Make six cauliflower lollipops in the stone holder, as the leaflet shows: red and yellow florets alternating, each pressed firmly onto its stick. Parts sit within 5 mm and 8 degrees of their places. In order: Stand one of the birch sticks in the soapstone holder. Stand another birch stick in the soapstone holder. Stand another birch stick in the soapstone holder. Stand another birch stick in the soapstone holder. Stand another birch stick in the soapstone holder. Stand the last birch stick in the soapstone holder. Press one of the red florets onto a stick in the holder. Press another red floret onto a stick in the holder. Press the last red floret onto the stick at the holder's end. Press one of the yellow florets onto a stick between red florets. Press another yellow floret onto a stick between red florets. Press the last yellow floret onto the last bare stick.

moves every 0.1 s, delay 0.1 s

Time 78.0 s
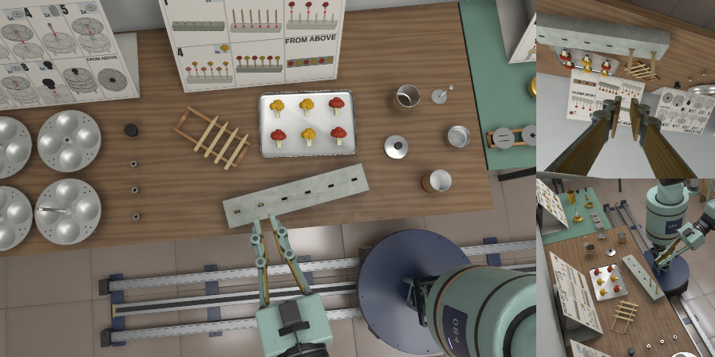C582 R500690254476543587404500473019e531536181

R500500500500500500500
hold
B499500500
B493500500
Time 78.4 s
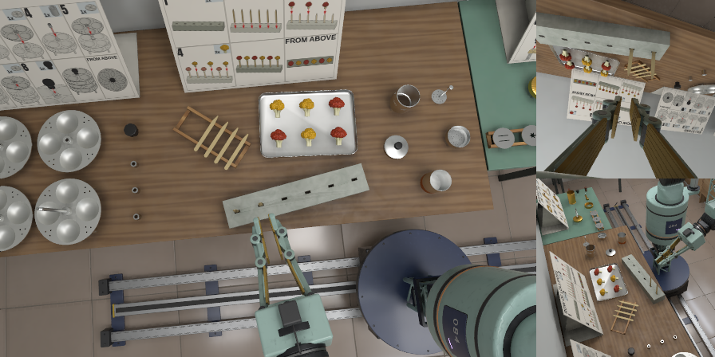C582 R500690254476543587404500473019e531536181

B482500500
B468500500
B456500500
B448500501
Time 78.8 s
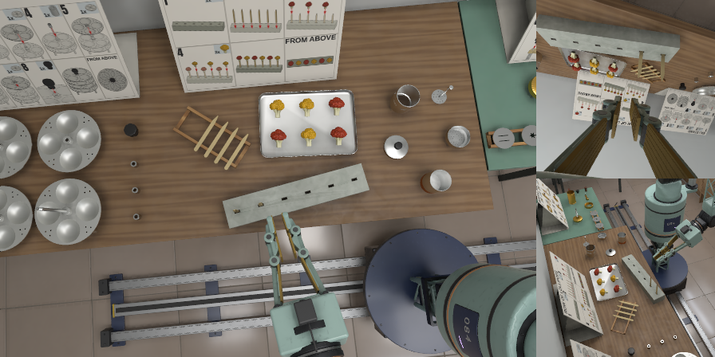C582 R510690255477543587403500474019e538536182

B443501501
B442501501
B443500500
B448500500
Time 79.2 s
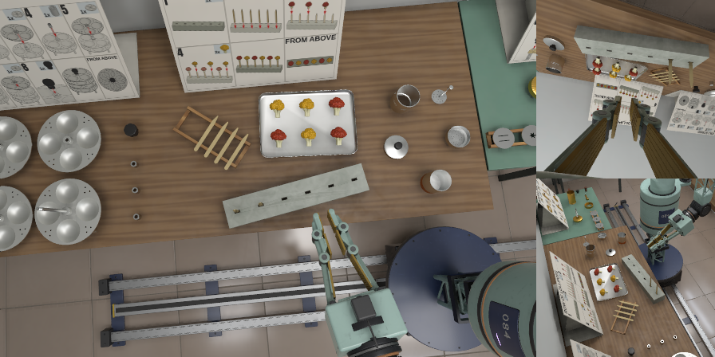C582 R534690257476543587404500473019e562536184

B455500500
B466500501
B478501500
hold
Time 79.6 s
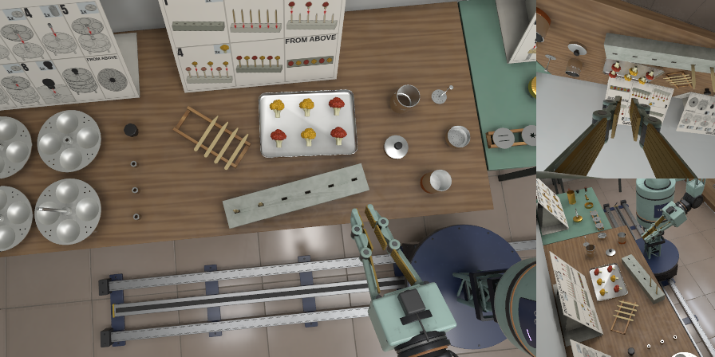C582 R552690259475543587404499473019e582536186

hold
hold
hold
hold
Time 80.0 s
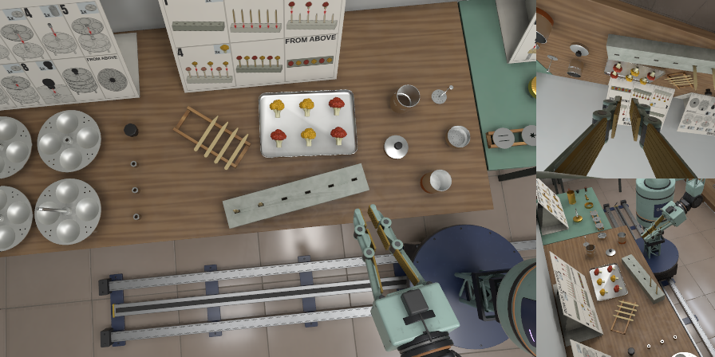C582 R552690259476543587404500473019e584536186

hold
R495500504499501501500
R488501508498502503500
R482502513495503507500
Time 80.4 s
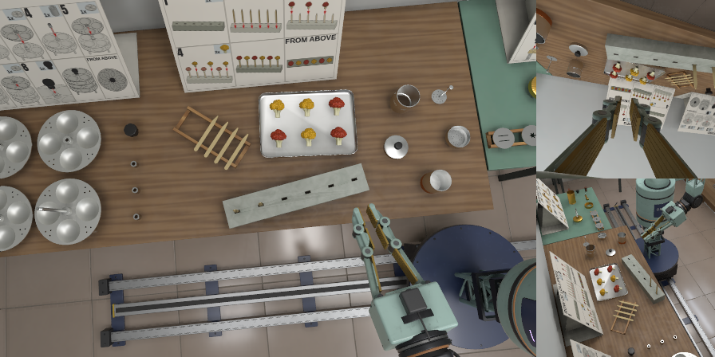C582 R551690260476543587403498474019e584536187

R478502514491504510500
R478502515487504511500
R478502514485503511500
R480501513484502511500
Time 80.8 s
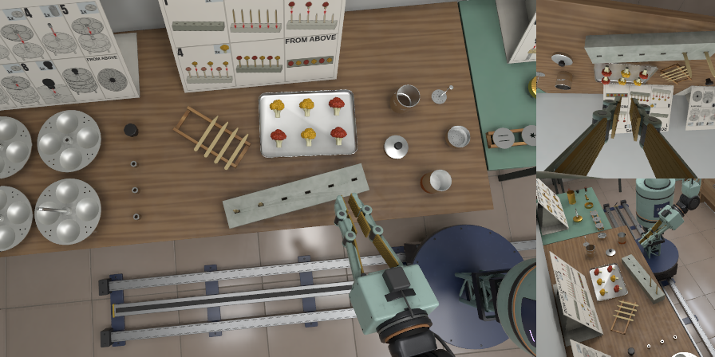C582 R542691266476551582403482483019e587533195

R480501513483502512500
R479501514483503512500
R478501514483503511500
R477501514483502511500
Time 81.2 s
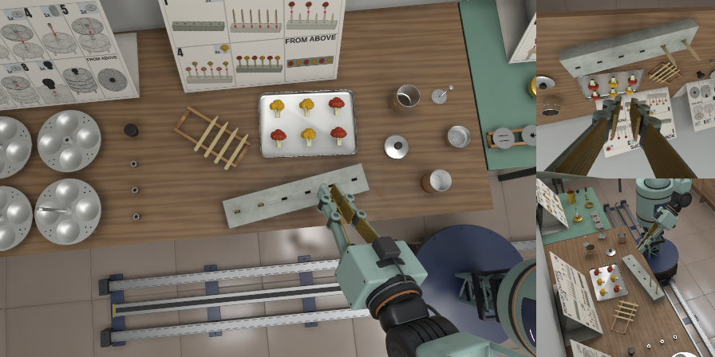C582 R533692272471564571407464495019e594527206

R477501515483502511500
R476502516482502510500
R475501516482502510500
R475501517482502509500
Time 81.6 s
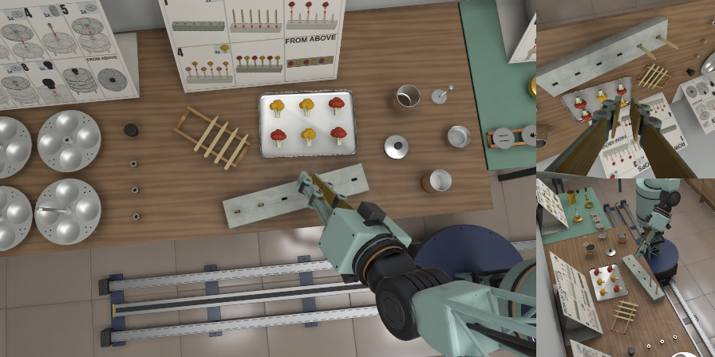C582 R522693278465575556413451510019e601523218

R473502517481502509500
R471502518481502508500
R471502519481502507500
R469502519481501507500
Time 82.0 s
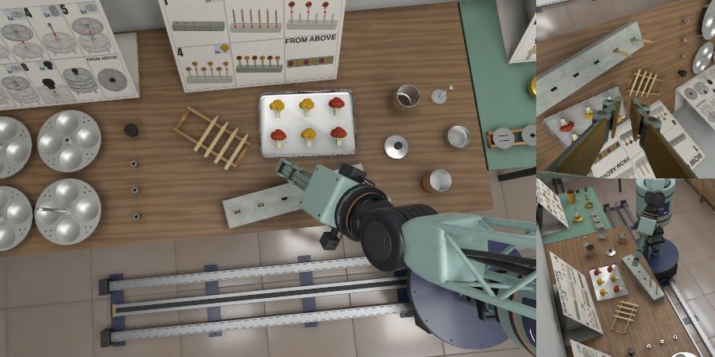C582 R511695286459583537420448528019e604524230

R468502521480501506500
R465501522480500505500
R460498523480499503500
R459501523480499502500
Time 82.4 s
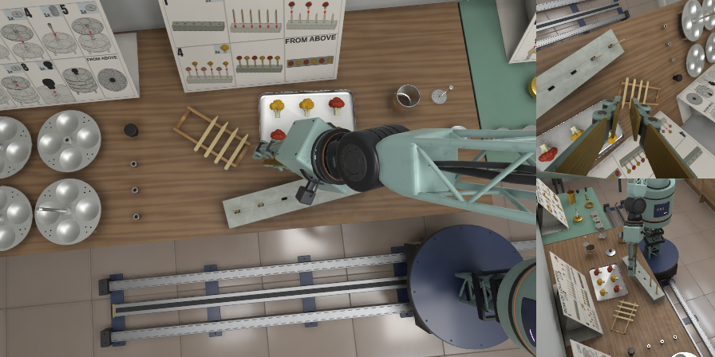C582 R498698295454588515424453545019e602530246

R460506525480499501500
R461510525481498500500
R463512524482497499500
R466514521485496498500
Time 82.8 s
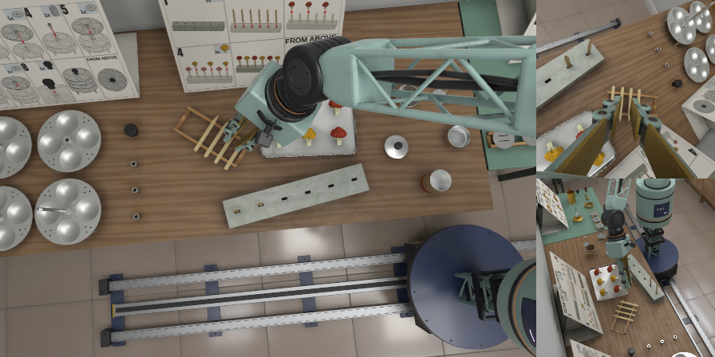C582 R482701305458590490422470555019e594545262

R469516519488496497500
R471518517490497497500
R475520516492498496500
R479523513494498496500
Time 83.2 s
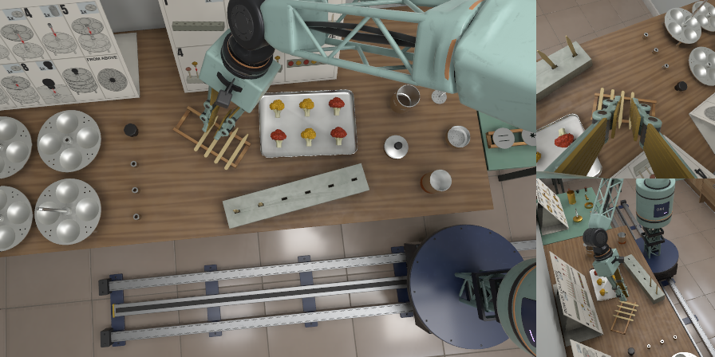C582 R468708315468590471417488554019e580577279

R481524511495498496500
R485526510496498496500
R489529507497499496500
R493526503498499498500
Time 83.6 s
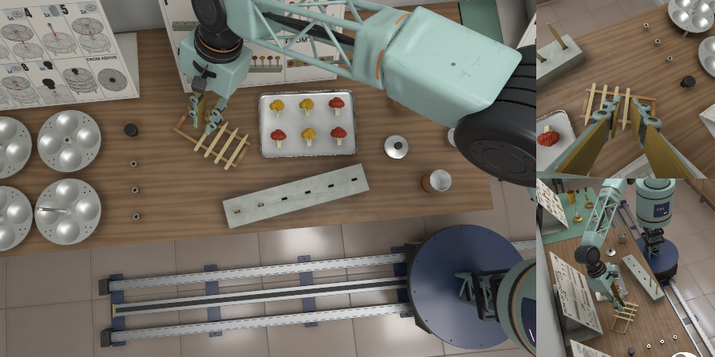C582 R462717319477591465415498552019e573596284

R496519501499500500500
R499510500
hold
hold
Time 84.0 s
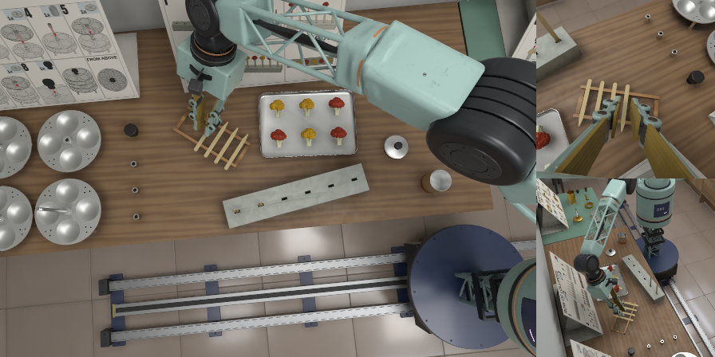C582 R461724319478590463414500552019e570608286

hold
hold
hold
R499500500
hold
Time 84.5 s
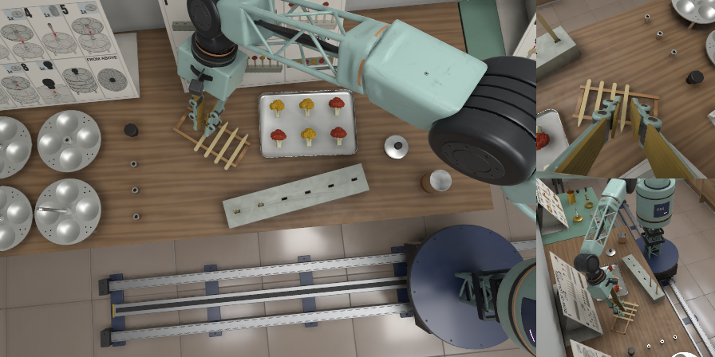C582 R461724319477590464415500552019e570606286

hold
hold
R500506501
R501513501
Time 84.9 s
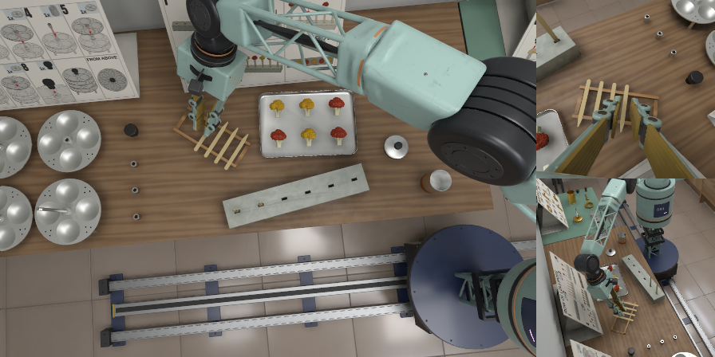C582 R460724319477590464415500552019e570607286

R501520502
R501522501
R501520501
R501513500
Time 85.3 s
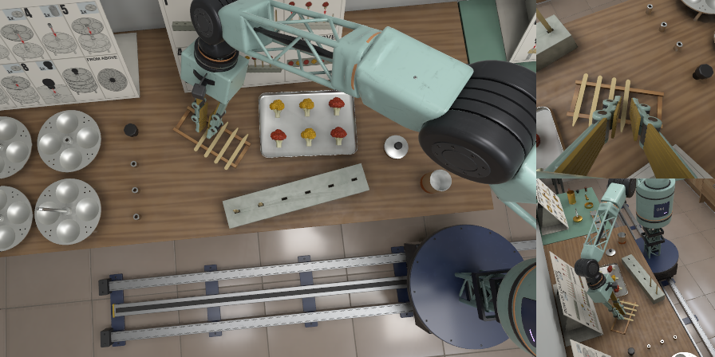C582 R461733320478590463415500552019e569612287

R500504501
hold
hold
R500500499500500500488
hold
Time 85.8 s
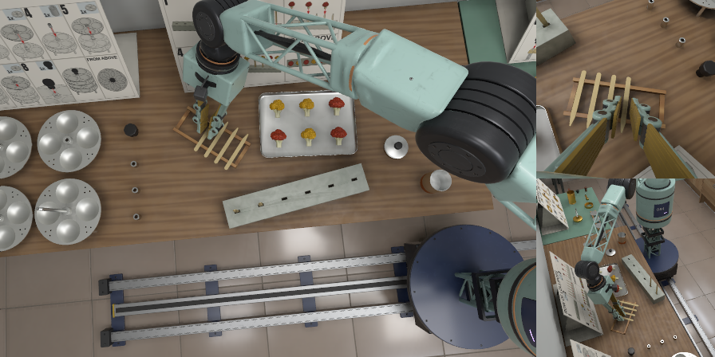C582 R461735320478590464415500552019e569613287

hold
hold
hold
hold
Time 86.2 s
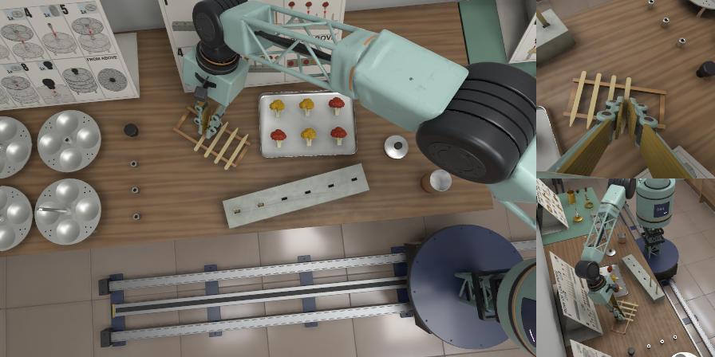C582 R461735320478590464415500552009e569613287

R500500500500500500497
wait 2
R500494500
R501486500501500501500
R504475497502500503500
R507468493503501506500
R509468490505501508500
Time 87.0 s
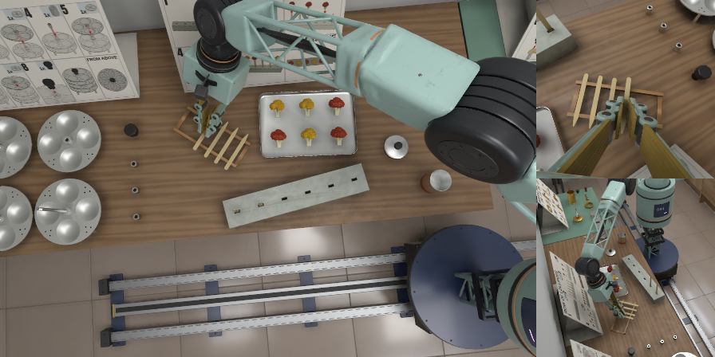C582 R461729319475590465415497552009e571606286

R511473488508501509500
R513479486509501509500
R516480483511501508500
R519481482514501507500
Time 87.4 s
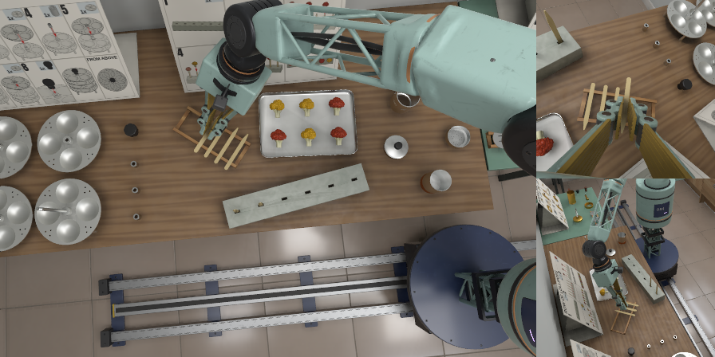C582 R466718314462589474417480553009e579578279

R521483479517500505500
R521486479518500503500
R519489478518499501500
R519491478519499500500
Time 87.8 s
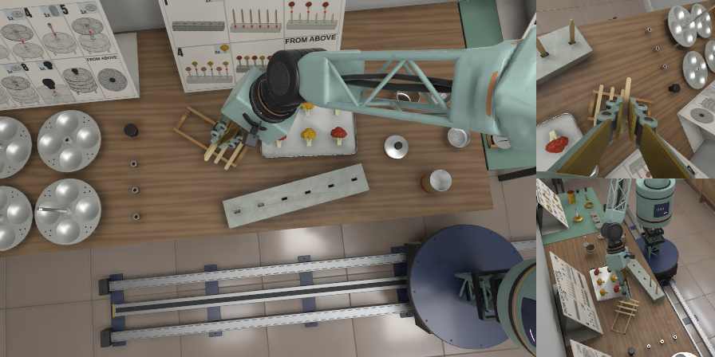C582 R475711306451587495422459546009e587555265

R518493479519498499500
R518494480519498497500
R519497481519498496500
R520501480519498496500
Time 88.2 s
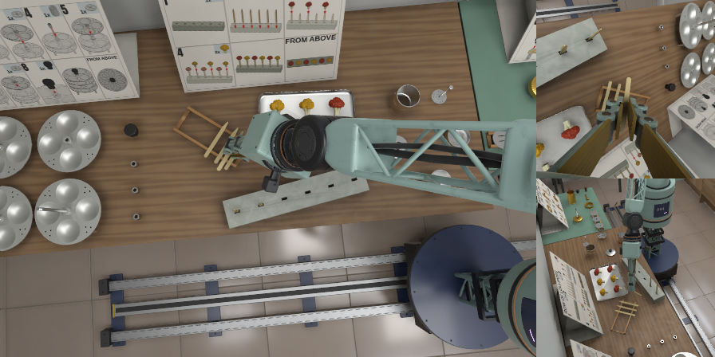C582 R482706298451585518421447531009e590542250

R522504481519497495500
R520503482518497494500
R517502483518498493500
R515501484518498492500
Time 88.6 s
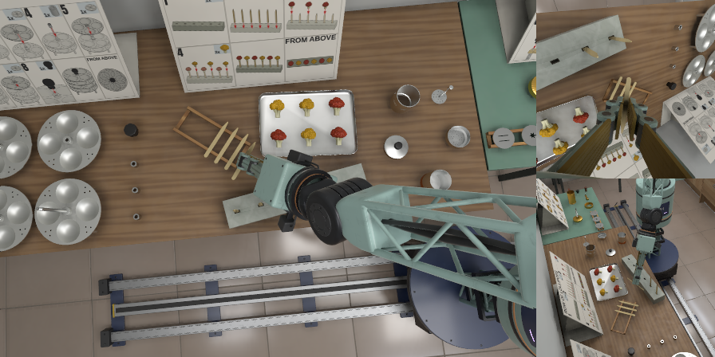C582 R490705290453580538417446513009e589538236

R514501484518498491500
R513501485518499491500
R511503485518499491500
R511503485517498491500
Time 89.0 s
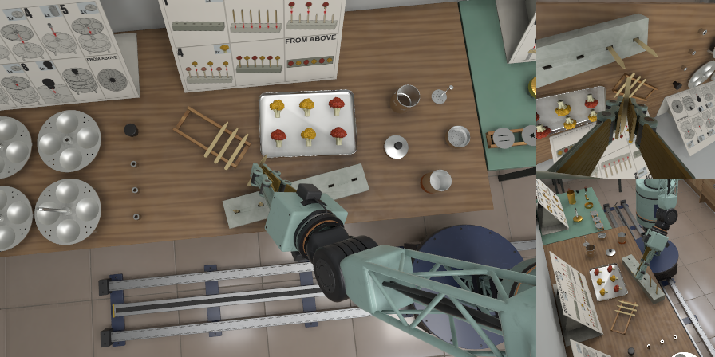C582 R498705284460572556411454496009e585538224

R511503485517498491500
R510504485517499490500
R509505485517499490500
R509506486517499490500
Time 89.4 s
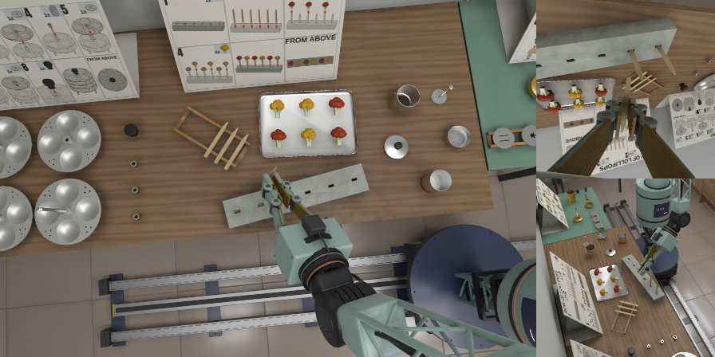C582 R504705278466562571407469482009e577544212

R509506486516499490500
R509509485515500490500
R509512486513500491500
R508515487510499492500
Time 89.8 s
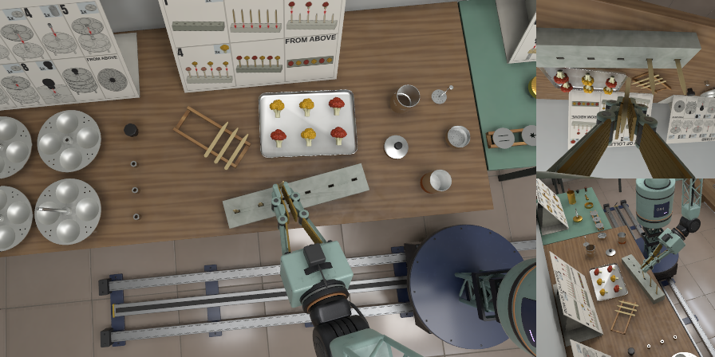C582 R510707272472549582404488475009e569553201

R505515491506500494500
R502512495503501497500
R500509498
hold
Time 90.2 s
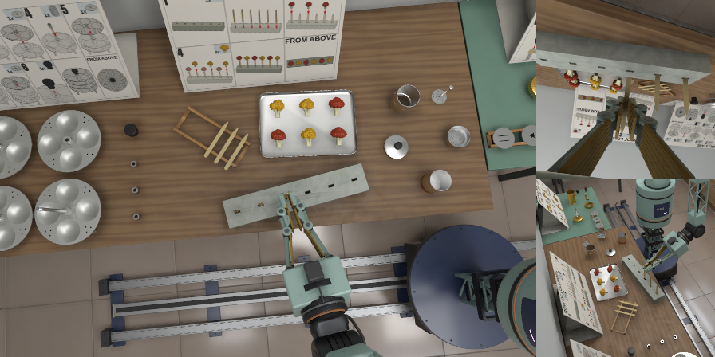C582 R513712268475543587404499473009e563562195

R499501499500500500500
hold
hold
hold
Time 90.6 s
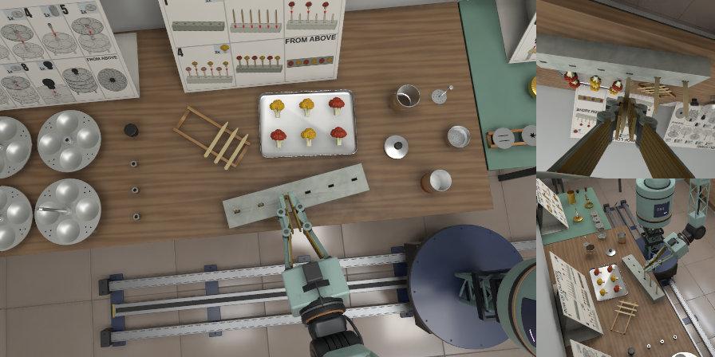C582 R512713268476543587404500473009e562563195

R500504501
R500508501
R500510500
R500510499
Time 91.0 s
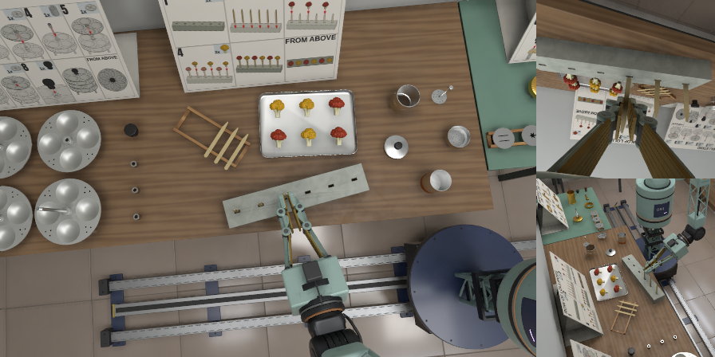C582 R512716268476543587404500474009e561564195

R500514500
R499517500
R500516500
R500511500
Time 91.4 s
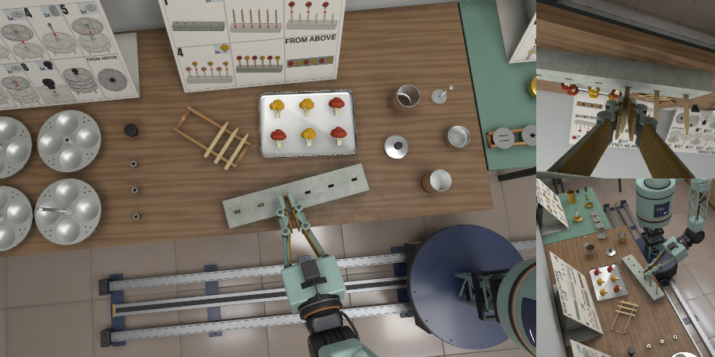C582 R512722268476543587404500474009e558569195

R500506500
hold
hold
R501501500500500500510
hold
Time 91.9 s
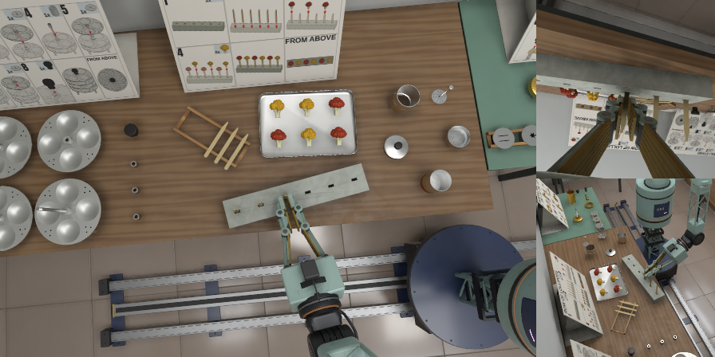C582 R512724268476542587404499473009e556572195

hold
hold
hold
hold
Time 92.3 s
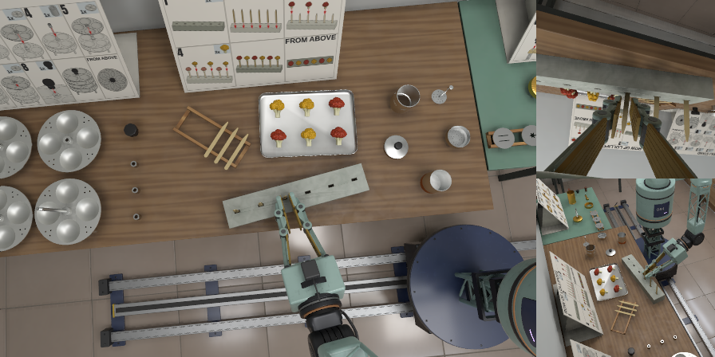C582 R513724268476542587404499473019e556572195

R501495496500499500500
R502488492499498500500
R502477490496499503500
R500469492492499506500
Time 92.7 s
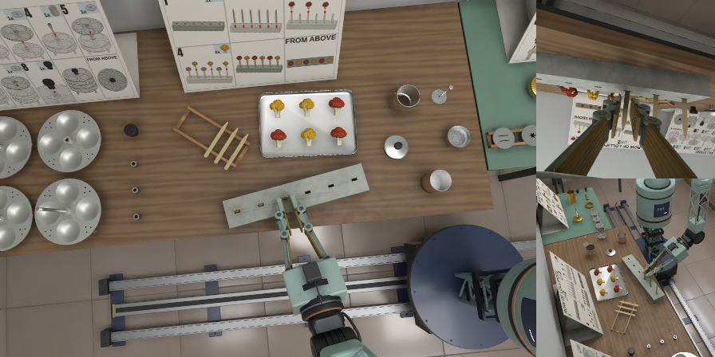C582 R513722266474543587404499472019e557570194

R499469496488500508500
R497474500484501509500
R494480504483502509500
R493481506483502509500
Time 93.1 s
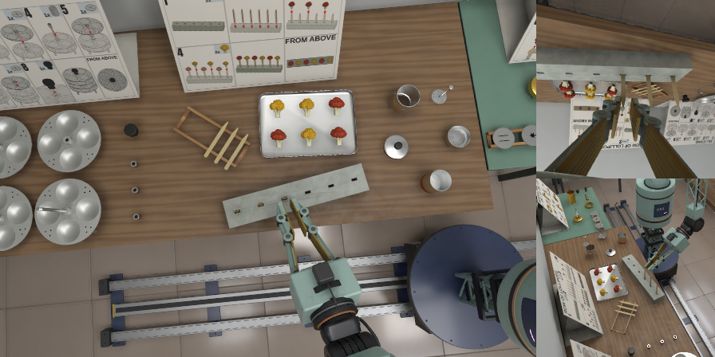C582 R512710264469552579405484473019e570551197

R491484508483502510500
R490485510482502510500
R488488512482502509500
R487490514482503508500
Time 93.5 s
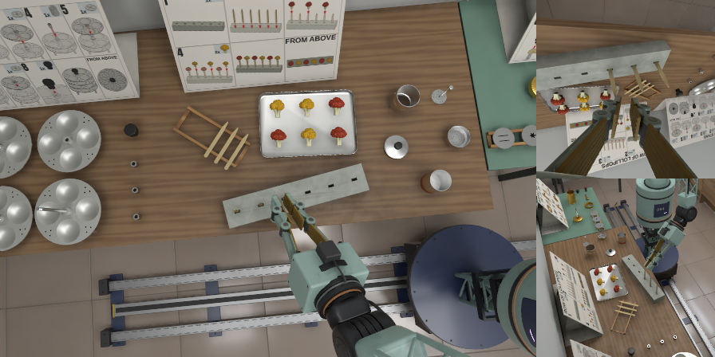C582 R509703267463565567408465483019e583538207

R486493515482503508500
R484494517482503508500
R485496518482503508500
R483498519481503507500
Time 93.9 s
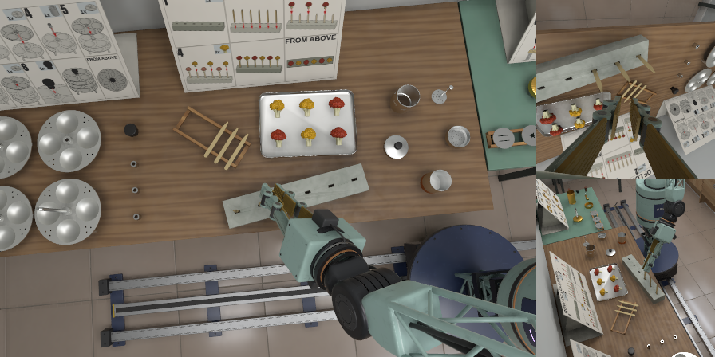C582 R503700273459575551412452499019e591531219

R483500520481503506500
R482501521481503505500
R482502521481502505500
R481503521480502504500
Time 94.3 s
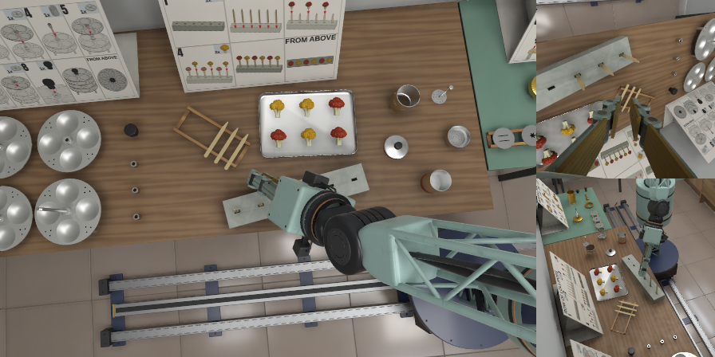C582 R496700281455583533417448518019e595531232

R480504522480503502500
R477503523480502501500
R477504524480501500500
R477507525480501499500
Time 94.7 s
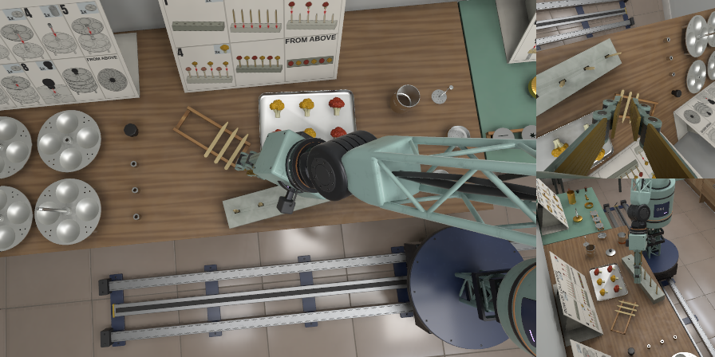C582 R489703290454588511419453536019e595537247

R478511525481501498500
R479513525481501497500
R479516525482500495500
R479517525484499494500
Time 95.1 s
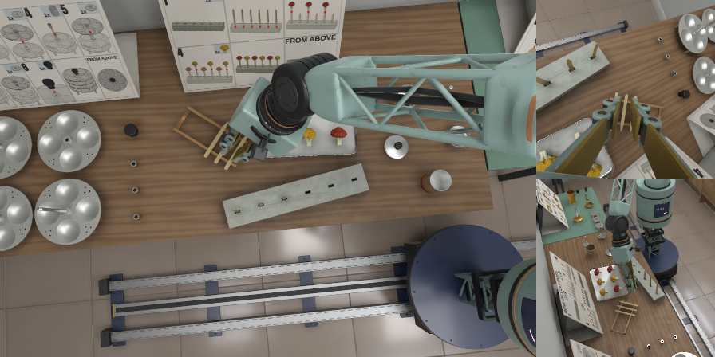C582 R480707300460591487418470549019e589552264

R481519524487499493500
R483520522490499493500
R485522519492500494500
R487524517494500495500
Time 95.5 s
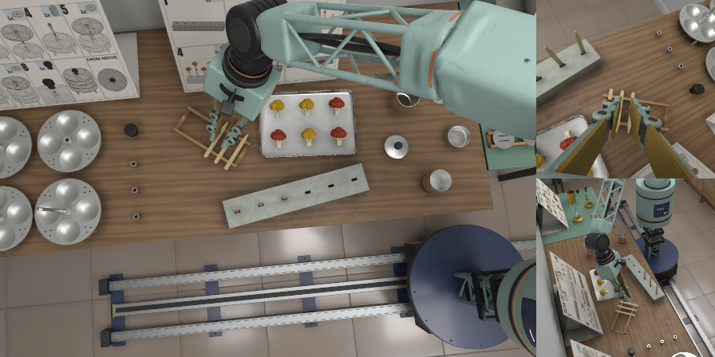C582 R472714310472591469415492551019e579577278

R489523514497500497500
R492519508
R497512503500501501500
R499506501
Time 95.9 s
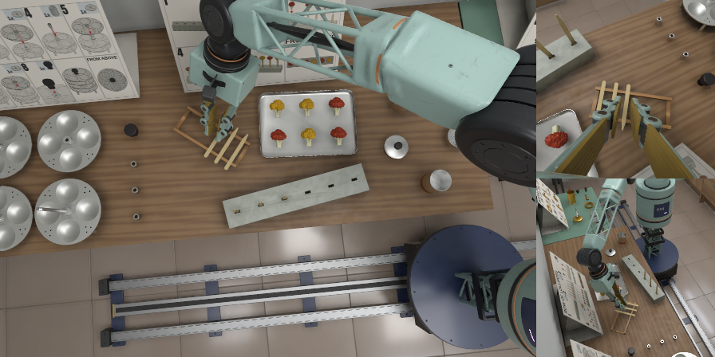C582 R468723316479591464414501551019e573596284

hold
R500500500500500501500
hold
hold
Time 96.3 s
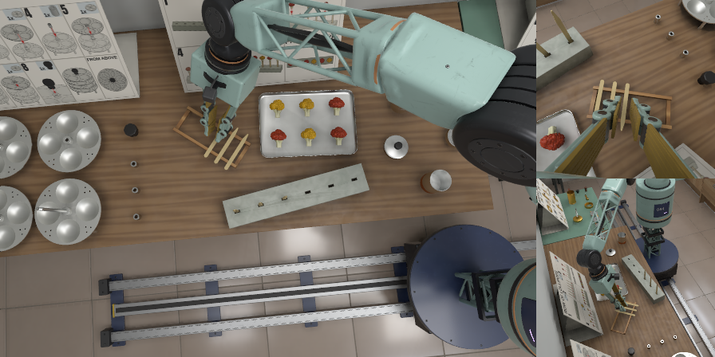C582 R468724316478591464414500552019e573597285

R499506500
R500512501
R500520501
R500522500
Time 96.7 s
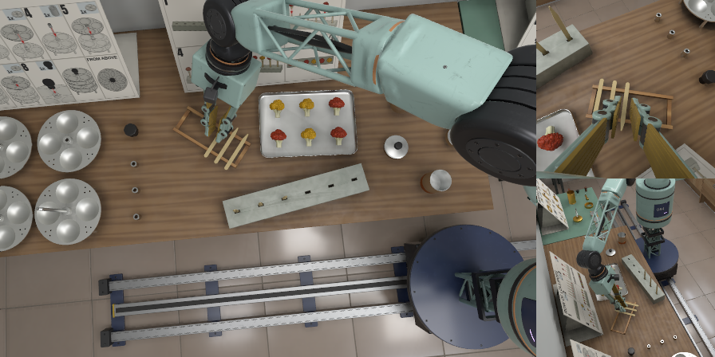C582 R468727316478591464414500552019e573598285

R500519500
R500512500
R500504500
hold
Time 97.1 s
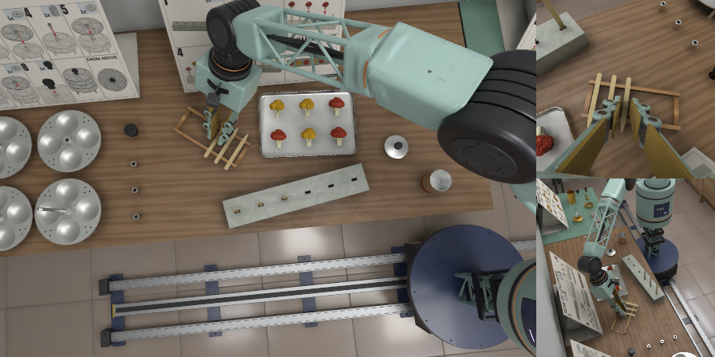C582 R468734316478590463414500552019e572603286

hold
R500499500500500500488
hold
hold
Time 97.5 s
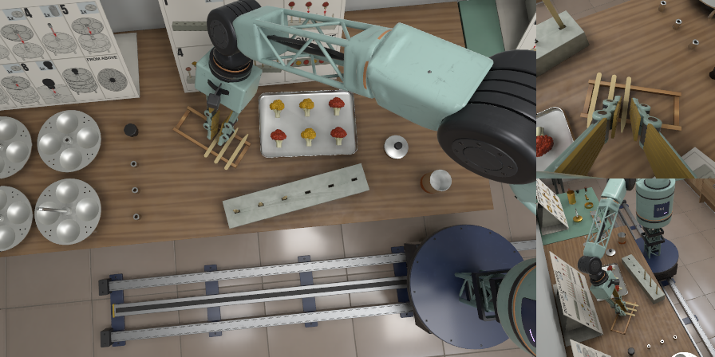C582 R468734316478590464414500552019e572603286

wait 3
R500500500500500500497
hold
hold
R500494500
R500486500501500501500
